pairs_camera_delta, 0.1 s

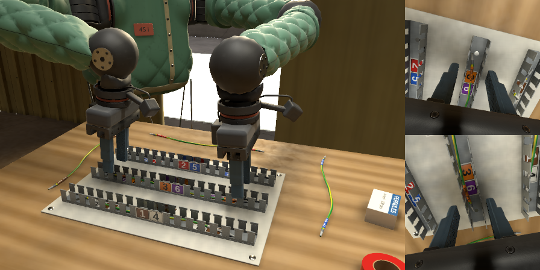R -170 50 719, -8 91 41, -33 37 -87, 40. L 68 85 644, 6 92 38, -33 38 -87, 40. Camera 1177, 1 -92 -40

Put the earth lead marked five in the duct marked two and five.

R: position x=+2 y=-5 z=-3 rotation rx=+0.0 ry=-0.5 rz=-0.2 | L: position x=+3 y=-6 z=-1 rotation rx=-0.2 ry=-0.7 rz=-0.3
